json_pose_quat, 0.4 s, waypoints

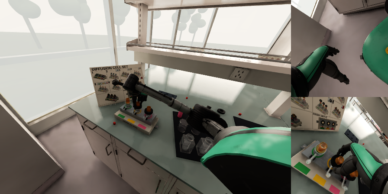R 556 -283 965, -1 0 -100, 59 -81 0, 46, tips 16 15 125, 24 76 126, 6 76 126, -10 42 56, -22 42 51. L 131 312 419, -13 16 -98, -99 7 14, 96, tips 15 12 123, 21 -106 124, 4 -106 125, -13 -107 122, -28 -104 102. Base. Head -32 28. Camera 122 -48 1343, 70 -47 -54, -53 -85 5
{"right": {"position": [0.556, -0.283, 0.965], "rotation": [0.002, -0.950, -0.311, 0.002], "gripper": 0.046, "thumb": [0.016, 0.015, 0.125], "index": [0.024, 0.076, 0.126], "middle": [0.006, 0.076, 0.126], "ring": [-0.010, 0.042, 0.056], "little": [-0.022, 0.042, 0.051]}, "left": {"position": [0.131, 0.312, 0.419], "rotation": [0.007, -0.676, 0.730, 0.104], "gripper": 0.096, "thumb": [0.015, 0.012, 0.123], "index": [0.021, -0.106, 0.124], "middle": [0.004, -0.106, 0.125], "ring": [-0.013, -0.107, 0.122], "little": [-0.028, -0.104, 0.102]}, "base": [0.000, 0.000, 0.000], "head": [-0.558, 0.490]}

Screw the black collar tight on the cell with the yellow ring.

{"right": {"position": [0.556, -0.284, 0.966], "rotation": [0.002, -0.779, -0.627, 0.000], "gripper": 0.053, "thumb": [0.015, 0.011, 0.125], "index": [0.024, 0.079, 0.126], "middle": [0.005, 0.079, 0.126], "little": [-0.021, 0.042, 0.051]}, "head": [-0.555, 0.490]}
